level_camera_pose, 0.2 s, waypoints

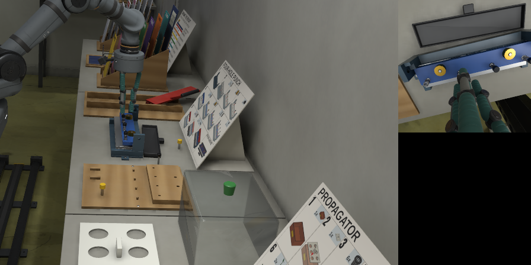R -182 642 1865, 0 100 0, 63 0 -77, 25. Base. Camera 742, 4 35 93, 99 -12 0
R455660716500600500563500423025 B500500500

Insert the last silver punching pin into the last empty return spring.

R461658707500600500563500423027
